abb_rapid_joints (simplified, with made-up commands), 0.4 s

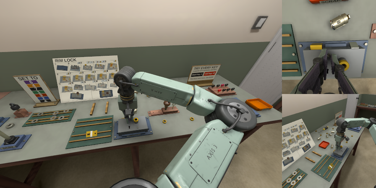R joints 66 100 -73 126 -71 98 -116, 595 -10 55, 0 0 -100, -4 -100 0, 8. Torso joints 548. Base. Camera 241 -14 490, 78 -13 -61, -16 -99 0
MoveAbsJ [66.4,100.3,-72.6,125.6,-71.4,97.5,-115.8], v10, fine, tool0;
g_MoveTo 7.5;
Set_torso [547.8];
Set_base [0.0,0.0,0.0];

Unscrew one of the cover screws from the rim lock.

MoveAbsJ [67.2,103.2,-74.0,125.3,-70.1,94.7,-124.0], v30, fine, tool0;
g_MoveTo 13.7;
Set_base [0.0,-0.1,0.0];
